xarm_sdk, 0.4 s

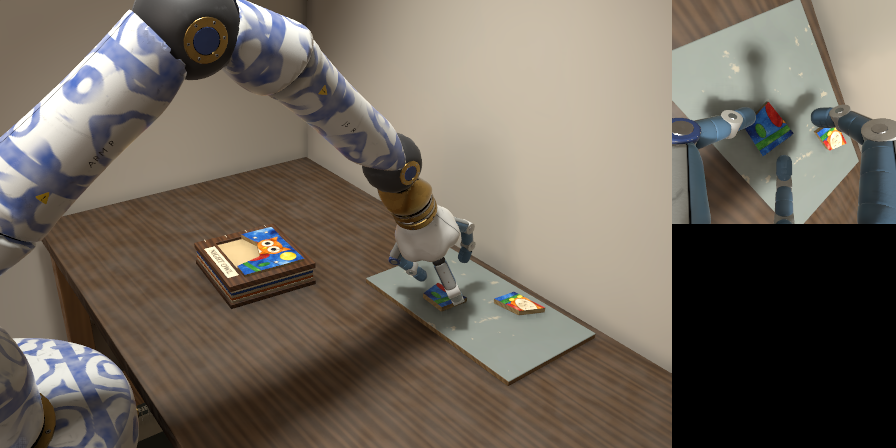R 704 -4 50, 51 5 -86, 50 -83 25, 62, tips 0 -40 142, 33 19 142, -33 19 142. Base. Camera 67 -632 596, 50 73 -46, 83 -56 1
arm.set_servo_cartesian([703.6, -3.7, 50.2, 163.9, -26.9, 38.4])
arm.set_gripper_position(369)
arm.move_thumb(0.0, -39.7, 142.4)
arm.move_index(33.1, 19.2, 142.1)
arm.move_middle(-33.3, 19.5, 141.9)
base.move(0.0, 0.0, 0.0)

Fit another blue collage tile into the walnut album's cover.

arm.set_servo_cartesian([703.6, -3.7, 53.2, 163.9, -26.9, 38.4])
arm.set_gripper_position(385)
arm.move_thumb(0.0, -39.9, 142.1)
arm.move_index(34.7, 19.5, 142.1)
arm.move_middle(-34.9, 19.6, 142.3)
